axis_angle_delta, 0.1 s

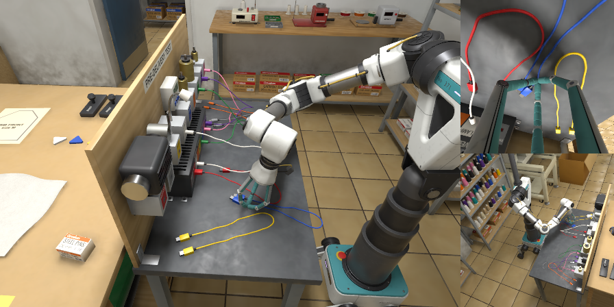R 523 20 13, 24 -5 -97, 24 97 0, 1, tips 0 -4 200, 6 5 199, -6 5 201. Base. Camera 561 629 740, 3 -77 -64, -100 -4 1

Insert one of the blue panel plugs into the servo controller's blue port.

position: 0.3 0.8 -0.1; rotation: 0.01 0.01 1.00 7.5; gripper: 1.7; thumb: 0.0 1.8 -0.7; index: -1.7 -1.1 -0.8; middle: 2.2 -1.5 -1.1
base: 0.0 0.0 0.0
